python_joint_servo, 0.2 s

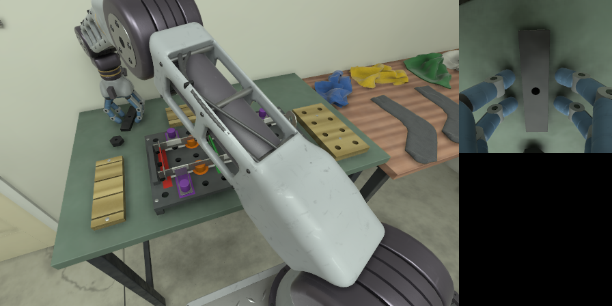R joints -22 60 52 0 67 129, 991 281 -7, 0 0 -100, -30 -96 0, 44, tips 18 -30 147, 18 30 147, -18 30 147, -18 -30 147. Torso joints 373. Camera 300 163 462, 64 -23 -73, -34 -94 0
arm.servo_j([-0.383, 1.044, 0.916, 0.000, 1.178, 2.254])
arm.gripper.move(0.044)
arm.move_thumb(0.018, -0.030, 0.147)
arm.move_index(0.018, 0.030, 0.147)
arm.move_middle(-0.018, 0.030, 0.147)
arm.move_ring(-0.018, -0.030, 0.147)
torso.move(0.373)

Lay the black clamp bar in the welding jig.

arm.servo_j([-0.384, 1.049, 0.916, -0.001, 1.174, 2.254])
arm.gripper.move(0.039)
arm.move_thumb(0.018, -0.027, 0.147)
arm.move_index(0.018, 0.026, 0.147)
arm.move_middle(-0.018, 0.026, 0.147)
arm.move_ring(-0.018, -0.026, 0.147)
